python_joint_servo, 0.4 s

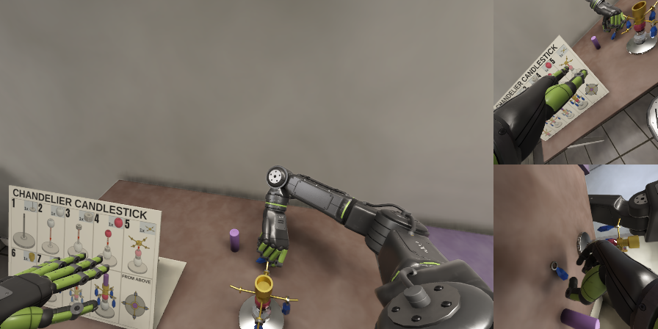R joints 33 53 -36 79 101 -107 -154, 382 -320 36, 16 45 -88, -95 33 0, 15, tips 17 26 106, 17 69 108, 6 43 74, -10 40 66, -22 39 59. L joints 121 51 -125 129 -98 35 -154, 392 104 208, 1 0 -100, -58 82 -1, 47, tips 69 -88 87, 34 -144 96, 6 -155 100, -23 -148 93, -49 -123 83. Torso joints 458. Base. Camera 94 -53 624, 66 -48 -58, -59 -81 0
right.servo_j([0.579, 0.933, -0.626, 1.380, 1.765, -1.871, -2.692])
right.gripper.move(0.015)
right.move_thumb(0.017, 0.026, 0.106)
right.move_index(0.017, 0.069, 0.108)
right.move_middle(0.006, 0.043, 0.074)
right.move_ring(-0.010, 0.040, 0.066)
right.move_little(-0.022, 0.039, 0.059)
left.servo_j([2.112, 0.887, -2.180, 2.247, -1.705, 0.617, -2.683])
left.gripper.move(0.047)
left.move_thumb(0.069, -0.088, 0.087)
left.move_index(0.034, -0.144, 0.096)
left.move_middle(0.006, -0.155, 0.100)
left.move_ring(-0.023, -0.148, 0.093)
left.move_little(-0.049, -0.123, 0.083)
torso.move(0.458)
base.move(0.000, 0.000, 0.000)

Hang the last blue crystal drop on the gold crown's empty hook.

right.servo_j([0.588, 0.901, -0.643, 1.330, 1.727, -1.862, -2.732])
right.gripper.move(0.016)
right.move_thumb(0.017, 0.025, 0.107)
right.move_middle(0.006, 0.043, 0.075)
right.move_little(-0.021, 0.039, 0.060)
left.servo_j([2.112, 0.887, -2.180, 2.247, -1.704, 0.617, -2.684])
left.move_index(0.034, -0.146, 0.094)
left.move_middle(0.006, -0.157, 0.097)
left.move_little(-0.049, -0.123, 0.082)
